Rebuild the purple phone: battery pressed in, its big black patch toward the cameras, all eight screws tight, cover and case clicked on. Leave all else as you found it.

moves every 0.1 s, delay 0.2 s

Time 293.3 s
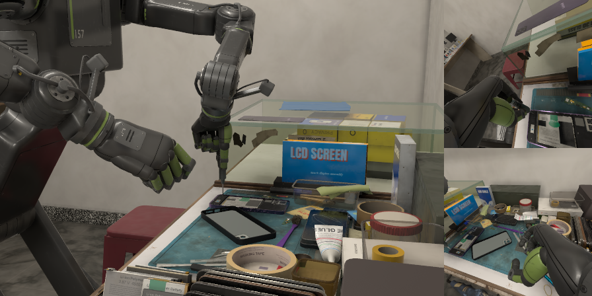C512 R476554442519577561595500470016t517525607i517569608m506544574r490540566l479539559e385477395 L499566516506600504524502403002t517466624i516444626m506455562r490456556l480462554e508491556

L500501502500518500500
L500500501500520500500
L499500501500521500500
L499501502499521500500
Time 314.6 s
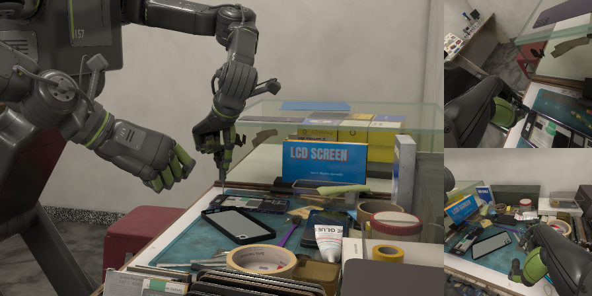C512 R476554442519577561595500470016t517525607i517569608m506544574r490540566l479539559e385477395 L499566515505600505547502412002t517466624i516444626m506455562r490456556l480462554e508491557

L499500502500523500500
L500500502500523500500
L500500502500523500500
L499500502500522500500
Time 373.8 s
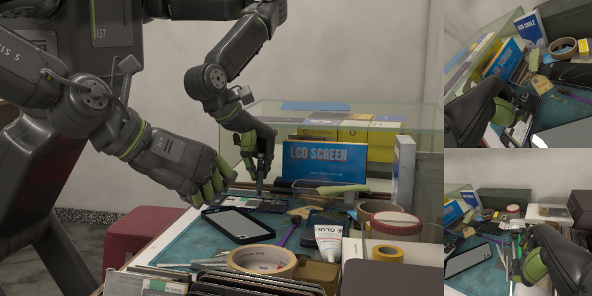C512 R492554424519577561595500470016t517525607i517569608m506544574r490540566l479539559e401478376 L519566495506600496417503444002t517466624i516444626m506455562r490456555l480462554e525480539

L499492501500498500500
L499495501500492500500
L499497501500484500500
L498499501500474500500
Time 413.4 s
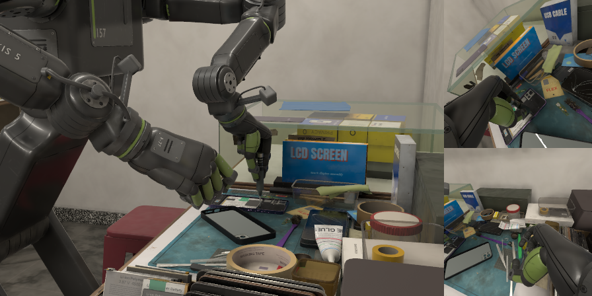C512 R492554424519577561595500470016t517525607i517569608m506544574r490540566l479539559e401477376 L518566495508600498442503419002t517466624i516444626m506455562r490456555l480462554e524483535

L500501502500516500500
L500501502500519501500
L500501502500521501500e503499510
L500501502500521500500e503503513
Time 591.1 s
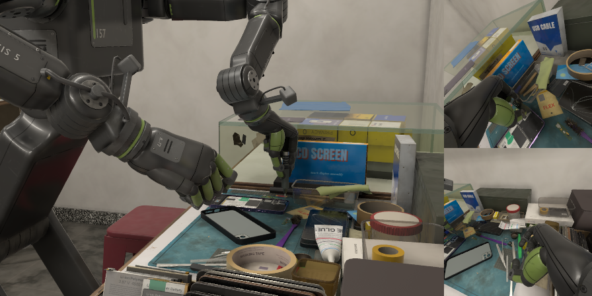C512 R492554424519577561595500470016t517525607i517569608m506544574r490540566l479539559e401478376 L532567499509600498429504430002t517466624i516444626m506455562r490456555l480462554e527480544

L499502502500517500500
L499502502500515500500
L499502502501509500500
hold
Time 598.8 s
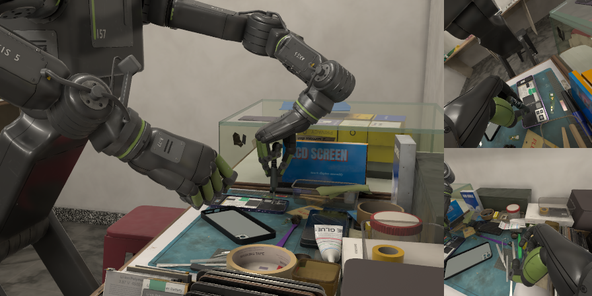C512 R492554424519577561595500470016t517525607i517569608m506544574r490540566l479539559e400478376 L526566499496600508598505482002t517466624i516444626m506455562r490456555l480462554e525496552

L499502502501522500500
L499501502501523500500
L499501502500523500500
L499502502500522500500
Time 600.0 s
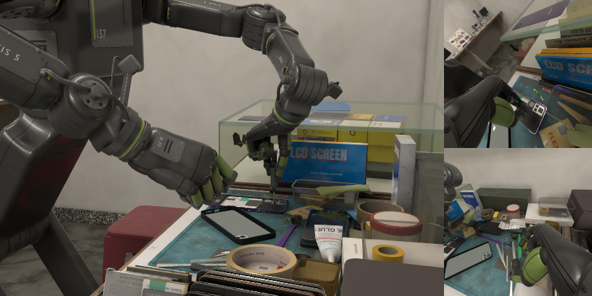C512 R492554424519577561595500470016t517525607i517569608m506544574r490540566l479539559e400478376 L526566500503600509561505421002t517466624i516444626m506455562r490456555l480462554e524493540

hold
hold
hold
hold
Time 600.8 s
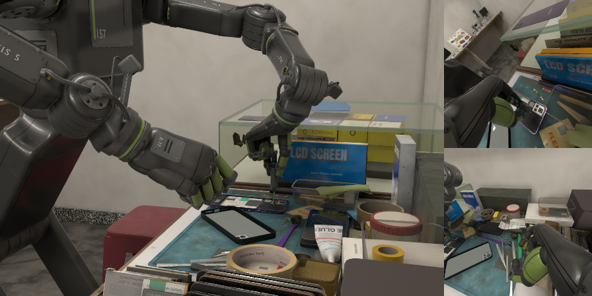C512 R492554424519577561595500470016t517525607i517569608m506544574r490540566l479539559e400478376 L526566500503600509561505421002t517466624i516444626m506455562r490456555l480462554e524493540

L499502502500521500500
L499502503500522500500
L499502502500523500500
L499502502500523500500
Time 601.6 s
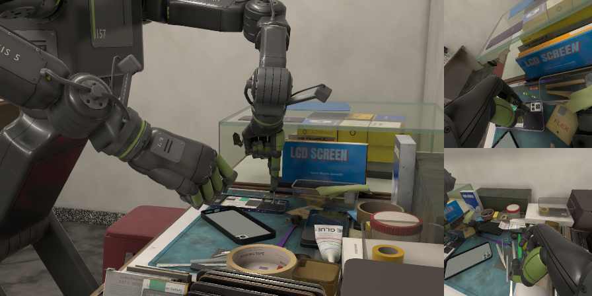C512 R492554424519577561595500470016t517525607i517569608m506544574r490540566l479539559e401478376 L526566500507600506508505400002t517466624i516444626m506455562r490456555l480462554e524489538

L499502502500522500500
L500502502500522500500
L500502503500522500500
L499501503500520501500
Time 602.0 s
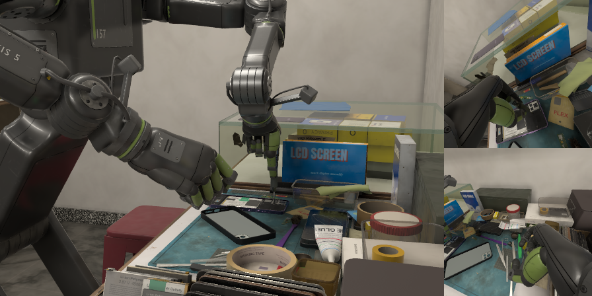C512 R492554424519577561595500470016t517525607i517569608m506544574r490540566l479539559e401478376 L526566500509600503476505403002t517466624i516444626m506455562r490456555l480462554e525486539

L499501502500517501500
L499501501500510500500
hold
hold
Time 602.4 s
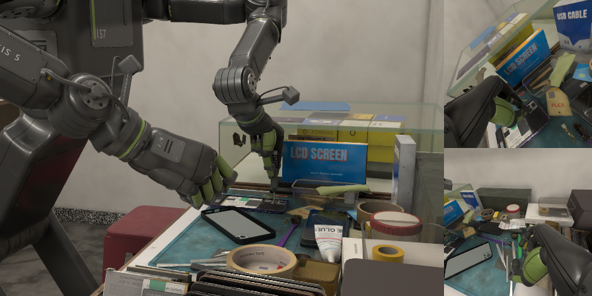C512 R492554424519577561595500470016t517525607i517569608m506544574r490540566l479539559e401478376 L526567501509600500448505415002t517466624i516444626m506455562r490456555l480462554e526482540

hold
hold
hold
hold
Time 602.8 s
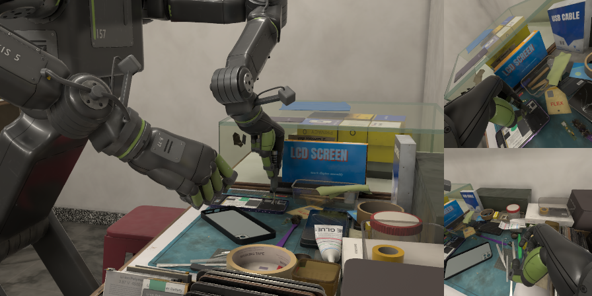C512 R492554424519577561595500470016t517525607i517569608m506544574r490540566l479539559e401478376 L526567501509600500447505416002t517466624i516444626m506455562r490456555l480462554e526482540

hold
hold
hold
L499499502
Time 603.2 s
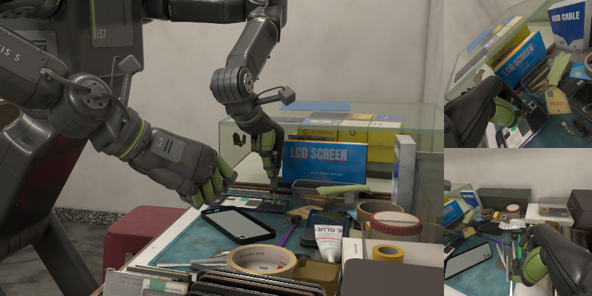C512 R492554424519577561595500470016t517525607i517569608m506544574r490540566l479539559e401478376 L526567501509600500447505416002t517466624i516444626m506455562r490456555l480462554e526482540

L499497502
L500494501
L500492501500499500500
L500494501500493500500
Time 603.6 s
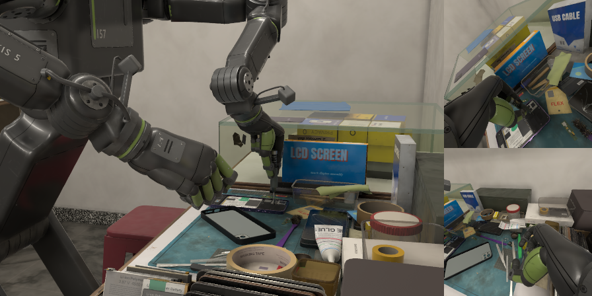C512 R492554424519577561595500470016t517525607i517569608m506544574r490540566l479539559e400478376 L526566501509600500447505416002t517466624i516444626m506455562r490456555l480462554e526481541

L500497501500485500500
L500499500500475500500
L499499500500466500500
L499498500500456500500
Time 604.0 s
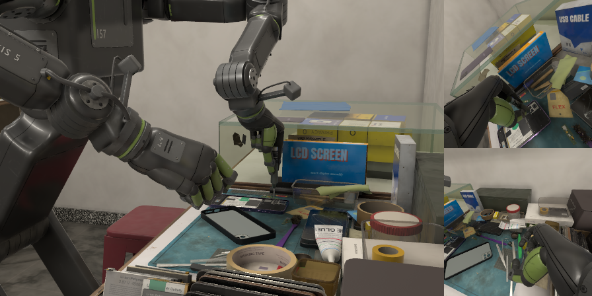C512 R492554424519577561595500470016t517525607i517569608m506544574r490540566l479539559e400478376 L526564501509600501456505410002t517466624i516444626m506455562r490456555l480462554e526482540

L499498500500449500500e497510496
L499499500499447500500e499505498
L500499499499447499500
L500499499500446500500
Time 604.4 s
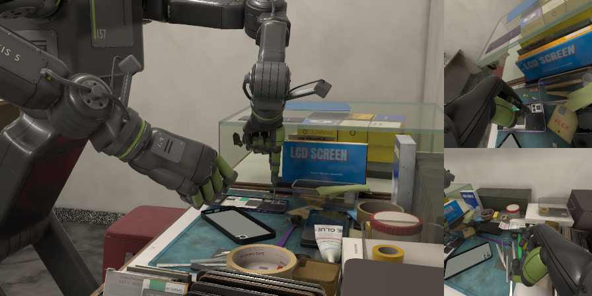C512 R492554424519577561595500470016t517525607i517569608m506544574r490540566l479539559e401478376 L526564500506600507517506402002t517466624i516444626m506455562r490456555l480462554e525487538

L500499500500446500500
L500500500500445500500
L501500501499447500500
L501501501499453500500
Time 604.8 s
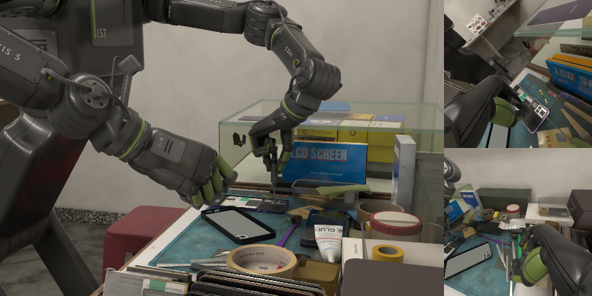C512 R492554424519577561595500470016t517525607i517569608m506544574r490540566l479539559e400478376 L526564499499600510588505453002t517466624i516444626m506455562r490456555l480462554e525492547

L500500501500461499500
L499500501500471500500
L500499501499480500500
L500499501499489500500
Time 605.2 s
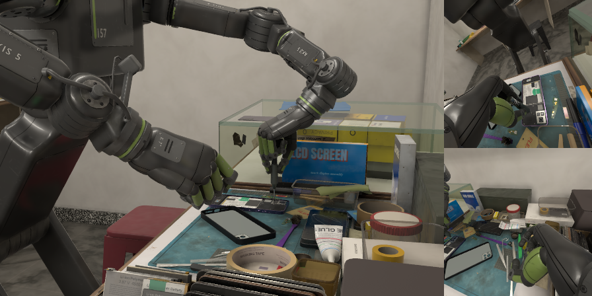C512 R492554424519577561595500470016t517525607i517569608m506544574r490540566l479539559e400478376 L526565499494600508599505512002t517466624i516444626m506455562r490456555l480462554e526494558

hold
hold
L499501501
L499503501
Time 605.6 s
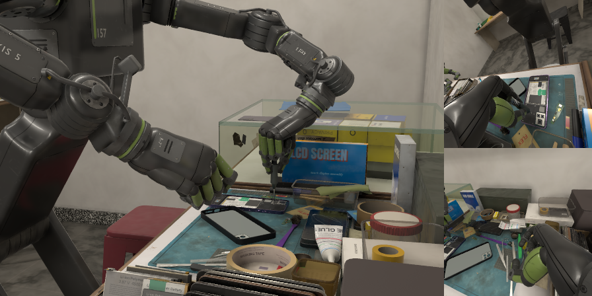C512 R492554424519577561595500470016t517525607i517569608m506544574r490540566l479539559e400478376 L527564499492600506595506531002t517466624i516444626m506455562r490456555l480462554e526494564

L499504501
L499503501
hold
L500501501500500499500
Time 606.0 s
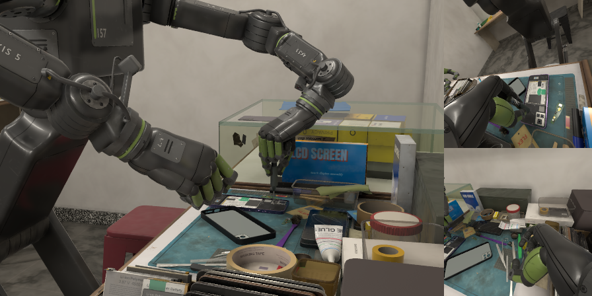C512 R492554424519577561595500470016t517525607i517569608m506544574r490540566l479539559e401477376 L526566499492600506595506530002t517466624i516444626m506455562r490456555l480462554e526495564

hold
L499502502
hold
hold
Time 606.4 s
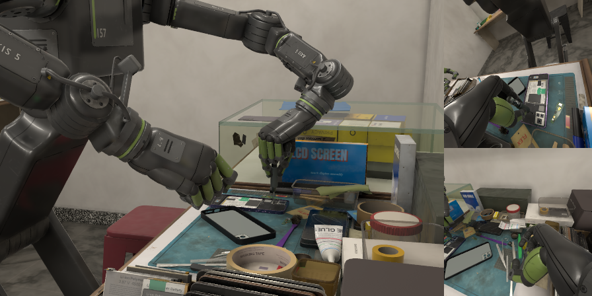C512 R492554424519577561595500470016t517525607i517569608m506544574r490540566l479539559e401477376 L526566499493600506595505530002t517466624i516444626m506455562r490456555l480462554e526495563

hold
hold
hold
hold
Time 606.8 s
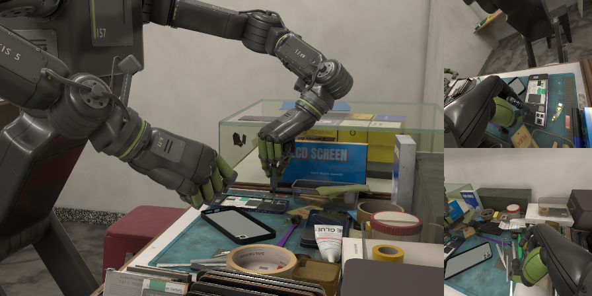C512 R492554424519577561595500470016t517525607i517569608m506544574r490540566l479539559e401477376 L526566499493600506595505530002t517466624i516444626m506455562r490456555l480462554e526495564

hold
hold
hold
hold
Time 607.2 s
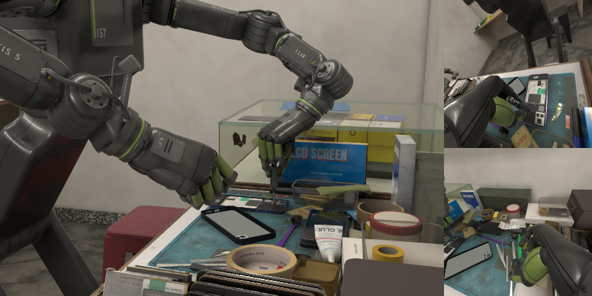C512 R492554424519577561595500470016t517525607i517569608m506544574r490540566l479539559e401477376 L526566499493600506595505530002t517466624i516444626m506455562r490456555l480462554e526495564

L499502502500507500500
L499502502500514500500
L499502501500518500500
L499502502501521500500
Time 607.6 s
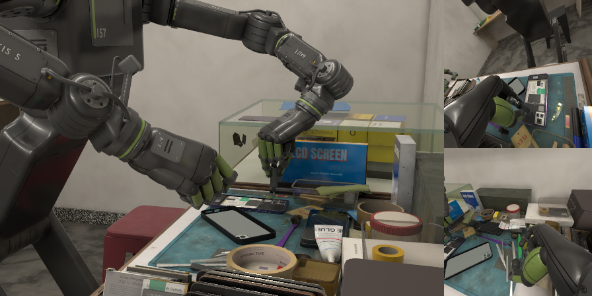C512 R492554424519577561595500470016t517525607i517569608m506544574r490540566l479539559e401477376 L526566499493600506596505527002t517466624i516444626m506455562r490456555l480462554e526495563

L499502502501520500500
L499502502500517500500
L499502502500510500500
hold
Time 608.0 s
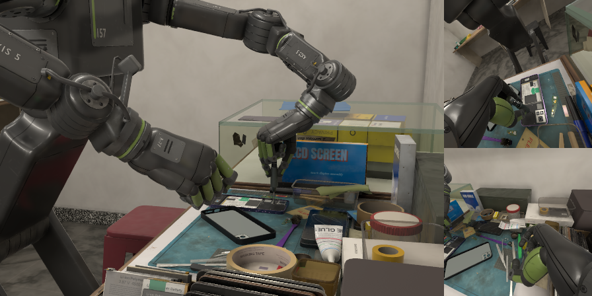C512 R492554424519577561595500470016t517525607i517569608m506544574r490540566l479539559e401477376 L526566499495600508600505499002t517466624i516444626m506455562r490456555l480462554e526495555

L499502502500501500500
hold
hold
hold
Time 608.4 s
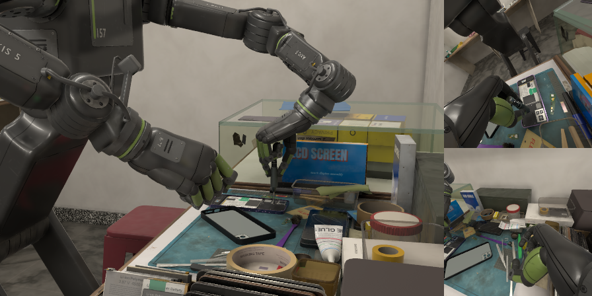C512 R492554424519577561595500470016t517525607i517569608m506544574r490540566l479539559e401477376 L526566499496600508599505490002t517466624i516444626m506455562r490456555l480462554e526495553

hold
hold
hold
hold
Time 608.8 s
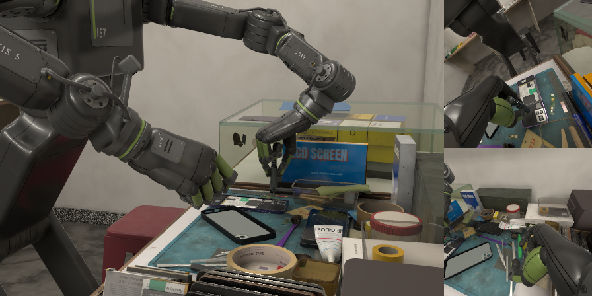C512 R492554424519577561595500470016t517525607i517569608m506544574r490540566l479539559e401477376 L526566499496600508599505490002t517466624i516444626m506455562r490456555l480462554e526495553

hold
hold
L499502502500506500500
L499502502500514500500
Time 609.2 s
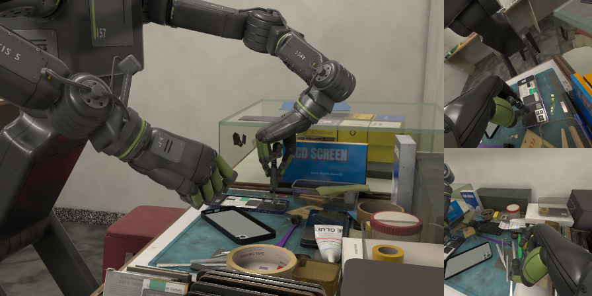C512 R492554424519577561595500470016t517525607i517569608m506544574r490540566l479539559e401477376 L526566499496600508599505490002t517466624i516444626m506455562r490456555l480462554e526495553

L499502502500519500500
L499502502500522500500
L499502502500523500500
L499502502500523500500
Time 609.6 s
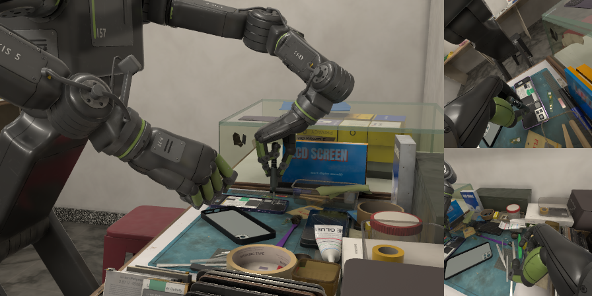C512 R492554424519577561595500470016t517525607i517569608m506544574r490540566l479539559e401477376 L526566499497600509596505474002t517466624i516444626m506455562r490456555l480462554e525494549

L499502502500523500500
L499502502500523500500
L499502502500523500500
L499502502500524500500
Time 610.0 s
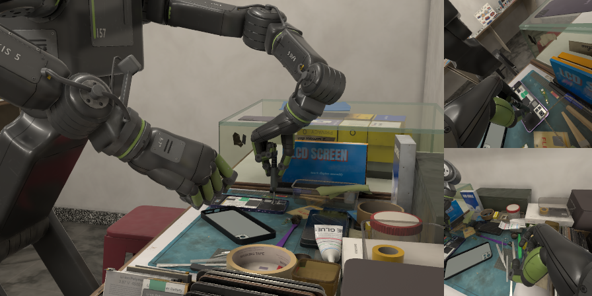C512 R492554424519577561595500470016t517525607i517569608m506544574r490540566l479539559e401477376 L526566499500600509580505440002t517466624i516444626m506455562r490456555l480462554e525493542

L499502502500524500500
L499502502500523500500
L499502502500520500500
L499501503501517500500
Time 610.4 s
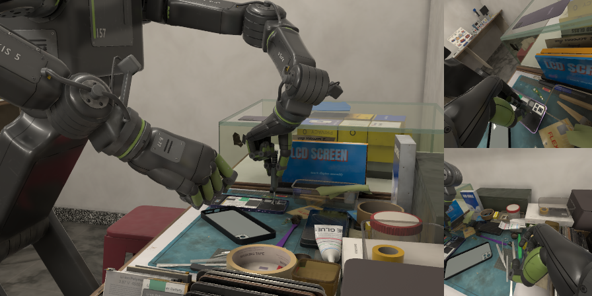C512 R492554424519577561595500470016t517525607i517569608m506544574r490540566l479539559e401477376 L526567500503600508555505417002t517466624i516444626m506455562r490456555l480462554e524491539

L499501502501510500500
hold
hold
hold
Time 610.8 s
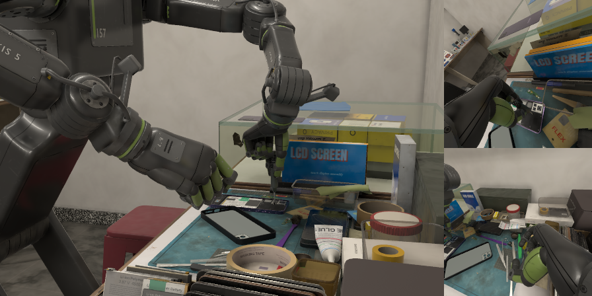C512 R492554424519577561595500470016t517525607i517569608m506544574r490540566l479539559e401477376 L526567500505600508538505408002t517466624i516444626m506455562r490456555l480462554e524490538

hold
hold
hold
hold
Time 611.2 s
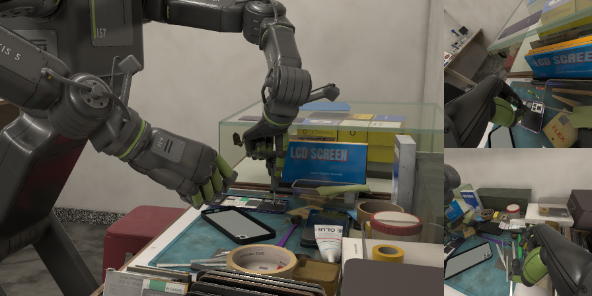C512 R492554424519577561595500470016t517525607i517569608m506544574r490540566l479539559e401477376 L526567500505600508538505408002t517466624i516444626m506455562r490456555l480462554e524490538

hold
hold
hold
hold
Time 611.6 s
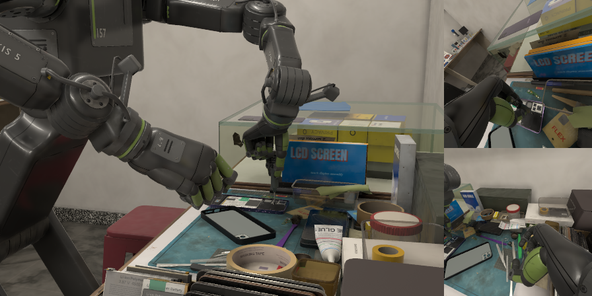C512 R492554424519577561595500470016t517525607i517569608m506544574r490540566l479539559e401477376 L526567500505600508538505408002t517466624i516444626m506455562r490456555l480462554e524490538

L499499502
L499497502
L499495501
L499493501500499500500
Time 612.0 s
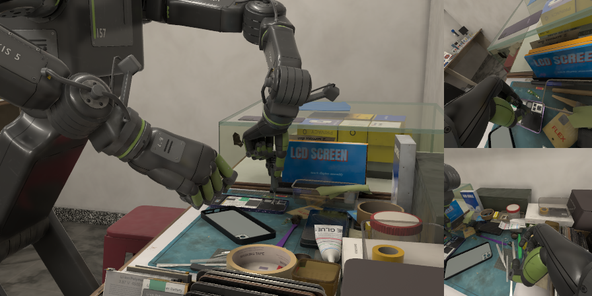C512 R492554424519577561595500470016t517525607i517569608m506544574r490540566l479539559e401477376 L526566500505600508538505408002t517466624i516444626m506455562r490456555l480462554e524489538

L500494501499493500500
L501496501499486500500
L500498501500477500500
L500498500500469500500
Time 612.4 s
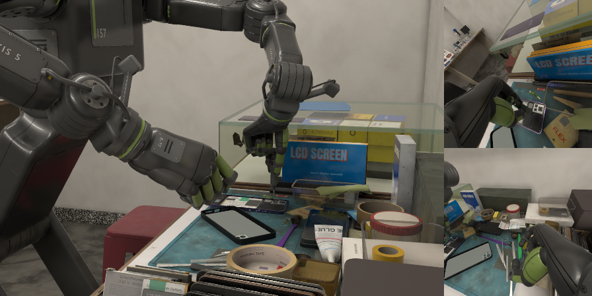C512 R492554424519577561595500470016t517525607i517569608m506544574r490540566l479539559e401477376 L526564500504600508544505410002t517466624i516444626m506455562r490456555l480462554e525489539

L500498500500460500500
L500498500500454500500
L500500501500451500500
L500500501500451500500
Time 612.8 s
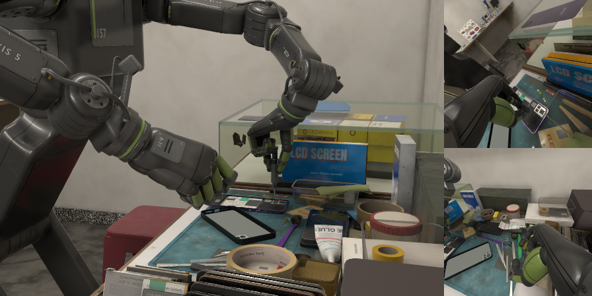C512 R492554424519577561595500470016t517525607i517569608m506544574r490540566l479539559e401477376 L526564499500600509582505443002t517466624i516444626m506455562r490456555l480462554e525492545

L500500501500457500500
L500500500499464499500
L500500500499473499500
L500500501500482500500
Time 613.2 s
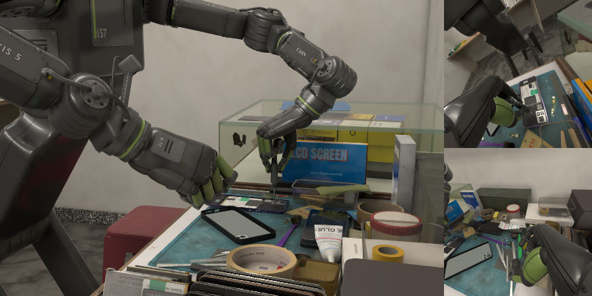C512 R492554424519577561595500470016t517525607i517569608m506544574r490540566l479539559e400478376 L526564499494600508600505507002t517466624i516444626m506455562r490456555l480462554e526495559

L500500501500490500500
hold
hold
L499501502
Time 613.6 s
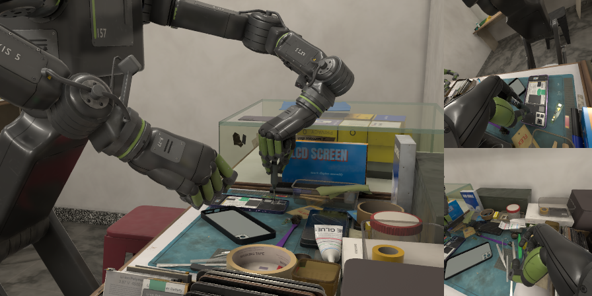C512 R492554424519577561595500470016t517525607i517569608m506544574r490540566l479539559e400478376 L527565499493600506595505531002t517466624i516444626m506455562r490456555l480462554e526495564

L499503502
L499503502
L499502501
L499501501
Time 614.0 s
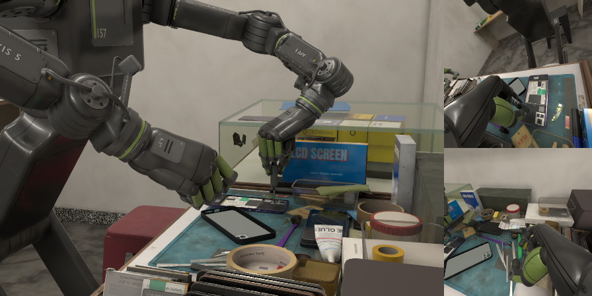C512 R492554424519577561595500470016t517525607i517569608m506544574r490540566l479539559e401478376 L526566499493600506595505531002t517466624i516444626m506455562r490456555l480462554e525496564

L499501501
L500501501
L500502501
hold
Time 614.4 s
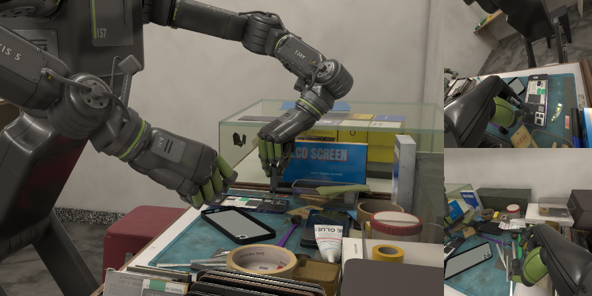C512 R492554424519577561595500470016t517525607i517569608m506544574r490540566l479539559e401477376 L526566499493600506595505530002t517466624i516444626m506455562r490456555l480462554e525496564

hold
L499502502500507500500
L499502502500514500500
L498502501500518500500
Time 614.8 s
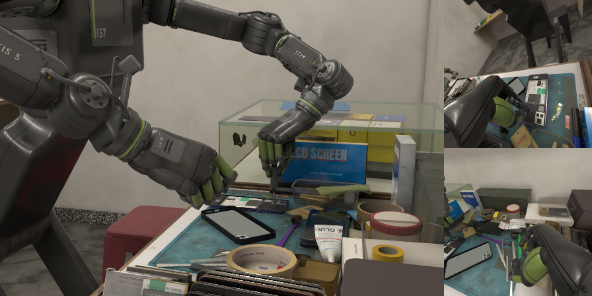C512 R492554424519577561595500470016t517525607i517569608m506544574r490540566l479539559e401477376 L526566499493600506595505530002t517466624i516444626m506455562r490456555l480462554e525496564

L498502502500521500500
L499502502500522500500
L499502502500523500500
L499502502500523500500
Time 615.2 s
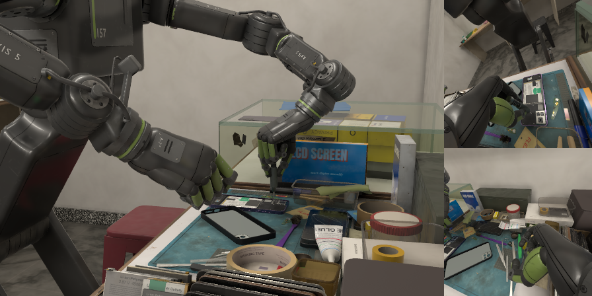C512 R492554424519577561595500470016t517525607i517569608m506544574r490540566l479539559e401477376 L526566499494600507600505506002t517466624i516444626m506455562r490456555l480462554e526496557

L499502502500523500500
L499502502501522500500
L498502502501523500500
L498502502500523500500
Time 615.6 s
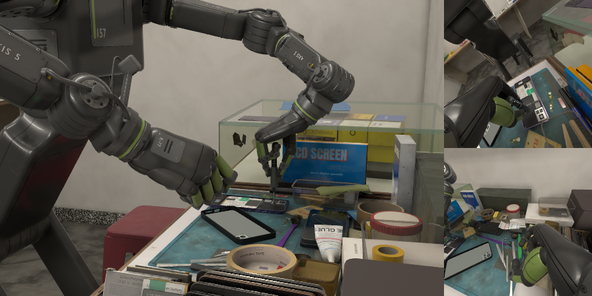C512 R492554424519577561595500470016t517525607i517569608m506544574r490540566l479539559e401477376 L526566499497600508595505470002t517466624i516444626m506455562r490456555l480462554e525495548

L499502502500523500500
L499502502500522500500
L499502503500522500500
L499502502500520500500
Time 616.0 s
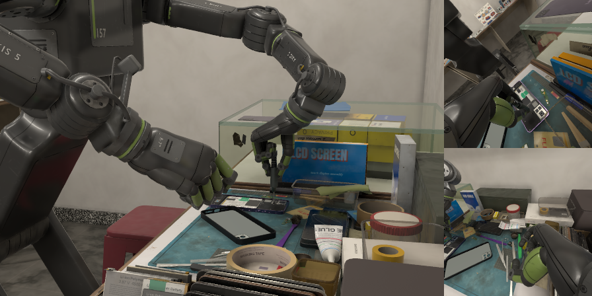C512 R492554424519577561595500470016t517525607i517569608m506544574r490540566l479539559e401477376 L526566499500600509580505441002t517466624i516444626m506455562r490456555l480462554e524493542

L499502502500517500500
L499502502500510500500
hold
hold
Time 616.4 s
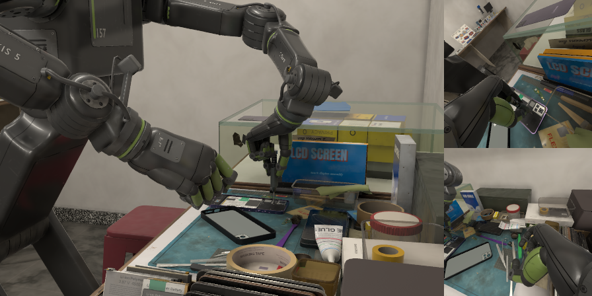C512 R492554424519577561595500470016t517525607i517569608m506544574r490540566l479539559e401477376 L526566500503600509564505423002t517466624i516444626m506455562r490456555l480462554e524492540

hold
hold
hold
hold
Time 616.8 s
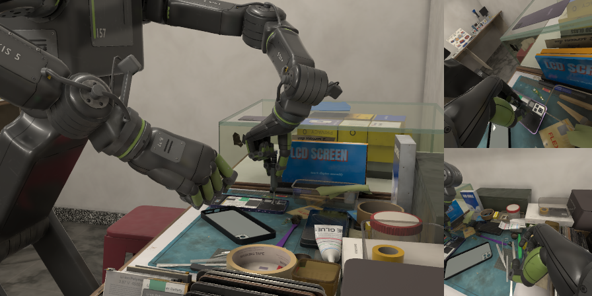C512 R492554424519577561595500470016t517525607i517569608m506544574r490540566l479539559e401477376 L526566500503600509561505421002t517466624i516444626m506455562r490456555l480462554e524492540

hold
hold
hold
L499502501500507500500
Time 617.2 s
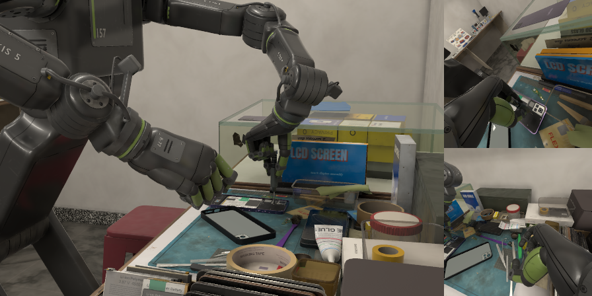C512 R492554424519577561595500470016t517525607i517569608m506544574r490540566l479539559e401477376 L526566500503600509561505421002t517466624i516444626m506455562r490456555l480462554e524492540

L499502501500514500500
L499502502500518500500
L499502502500520500500
L499502502500522500500
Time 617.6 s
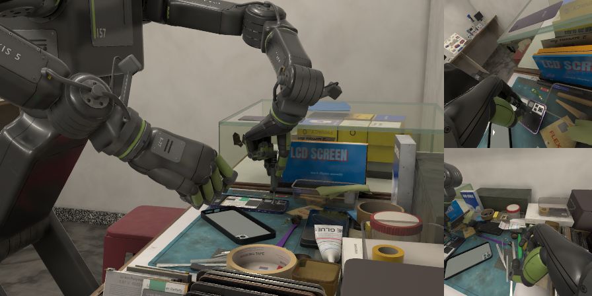C512 R492554424519577561595500470016t517525607i517569608m506544574r490540566l479539559e401477376 L526566500504600509553505415002t517466624i516444626m506455562r490456555l480462554e524492539

L499502502500523500500
L499502502500523500500
L499502502500523501500
L499502502500523501500
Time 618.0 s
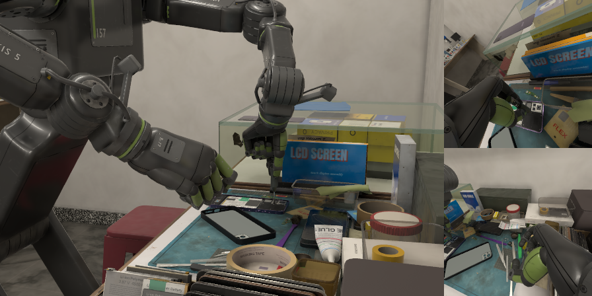C512 R492554424519577561595500470016t517525607i517569608m506544574r490540566l479539559e401477376 L526566500507600507525505403002t517466624i516444626m506455562r490456555l480462554e524489538

L499502502500523500500
L499502502500522500500e501491498
L499502502500522500500
L499502502500523500500
